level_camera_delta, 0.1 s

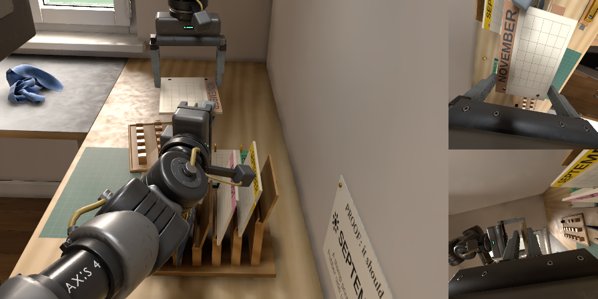R -15 315 599, 19 0 98, 1 100 0, 16. L -56 308 719, 0 100 0, -99 0 -11, 104. Base. Camera 602, 2 54 84, 100 -4 0

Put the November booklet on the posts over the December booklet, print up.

R496499479498497491500 L508505526500500500486 B500500500
